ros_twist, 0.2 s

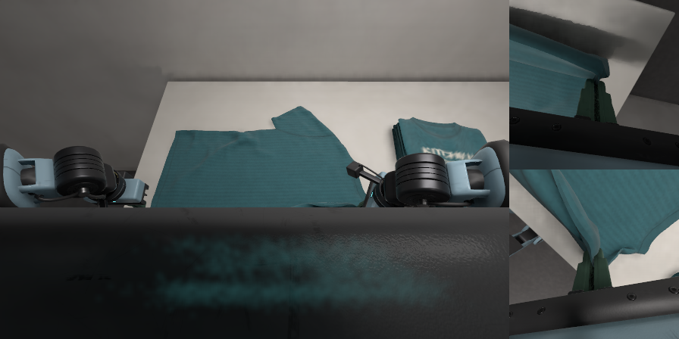R 295 -260 905, 12 7 -99, 88 -46 8, 3. L 323 304 893, 14 -1 -99, 0 100 -1, 3. Base. Head 0 57. Camera 88 0 1424, 54 0 -84, 0 -100 0

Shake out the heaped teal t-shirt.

right_twist: {linear: {x: -0.001, y: 0.001, z: -0.003}, angular: {x: -0.02, y: 0.00, z: 0.02}}
right_gripper: {position: 0.005}
left_twist: {linear: {x: 0.001, y: 0.001, z: -0.004}, angular: {x: 0.00, y: 0.00, z: 0.00}}
left_gripper: {position: 0.000}
cmd_vel: {linear: {x: 0.000, y: 0.000}, angular: {z: 0.00}}
head: {pan: 0.00, tilt: 0.00}
